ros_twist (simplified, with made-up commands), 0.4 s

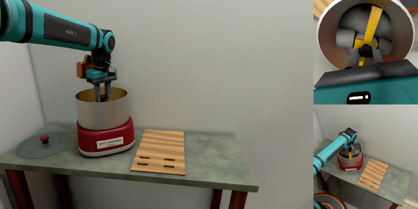R 580 24 207, 5 10 -99, -92 39 0, 35. Camera -68 -393 460, 90 26 -35, 28 -96 1

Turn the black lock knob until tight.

twist: {linear: {x: 0.001, y: -0.001, z: 0.002}, angular: {x: 0.01, y: 0.02, z: -1.95}}
gripper: {position: 0.025}
